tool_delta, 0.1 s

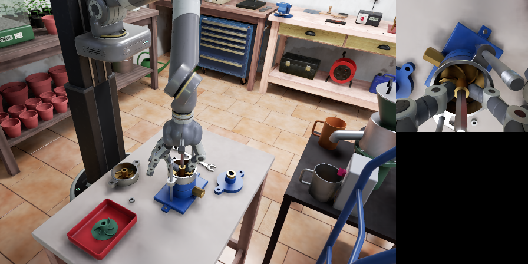R -20 600 662, 1 100 0, -100 1 4, 14, tips 0 -20 175, 30 95 176, 0 17 177, -30 99 175. Camera 713, 3 58 82, 100 -5 0

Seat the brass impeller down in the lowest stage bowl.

R500500500500500500503t500498500i500500500m500502500r500500500
